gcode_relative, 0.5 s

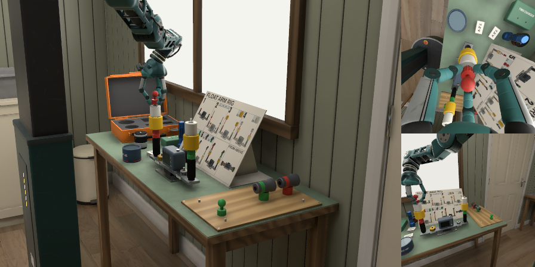R 387 414 251, 0 0 -100, 98 -21 1, 25, tips 0 -21 153, 18 10 153, -18 11 153. Base. Camera -346 -1297 635, 46 85 -27, 88 -48 0

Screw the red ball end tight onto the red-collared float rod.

G91 G1 X0.4 Y-0.3 Z0.3 A-0.1 B0.1 C-38.6 S7.3
M100 (thumb) 0.0 9.9 -5.4
M100 (index) -16.4 -9.8 -9.6
M100 (middle) 13.2 -8.3 -8.1
